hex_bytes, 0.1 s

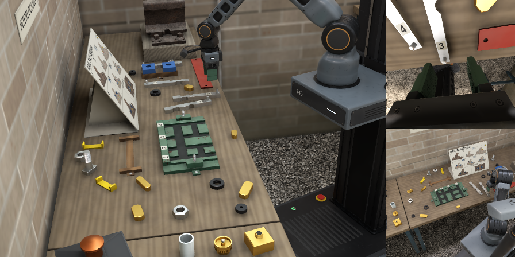R 34 783 1823, 1 100 1, -17 0 99, 54. Base. Camera 874, -2 49 87, 100 4 0

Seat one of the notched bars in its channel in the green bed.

85F7D38178008008006CF800800800
